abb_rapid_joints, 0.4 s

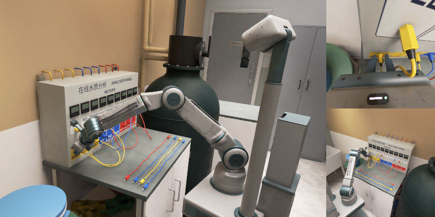R joints -36 45 9 76 -59 44 59, 673 391 83, 68 -8 -73, 24 -92 32, 25. Torso joints 445. Base. Camera -228 941 605, 57 -77 -28, -79 -61 7
MoveAbsJ [-36.3,44.9,8.8,75.6,-59.4,43.7,58.8], vmax, fine, tool0;
g_MoveTo 24.7;
Set_torso [445.1];
Set_base [0.0,0.0,0.0];

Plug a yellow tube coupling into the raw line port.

MoveAbsJ [-36.7,43.9,8.9,76.4,-59.0,44.6,59.0], vmax, fine, tool0;
g_MoveTo 24.8;
Set_base [-0.4,0.0,0.1];
